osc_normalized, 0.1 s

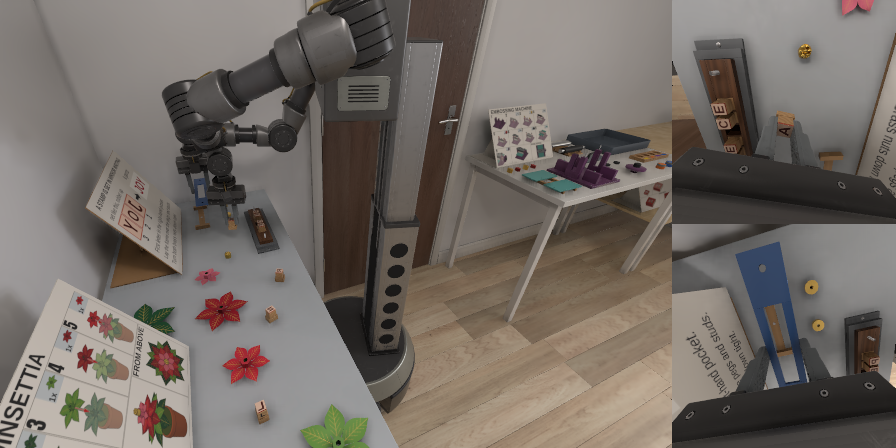R 557 -168 925, 0 0 -100, -96 -27 0, 43. L 431 -13 877, 0 0 -100, 100 1 0, 19. Base. Camera 194 921 1441, -10 -84 -54, -99 11 1

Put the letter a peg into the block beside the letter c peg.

[0.000, 0.000, 0.000, 0.000, 0.000, 0.000, 0.40, -0.029, -0.016, 0.025, 0.005, -0.001, -0.294, 1.00, 0.000, 0.000, 0.000]
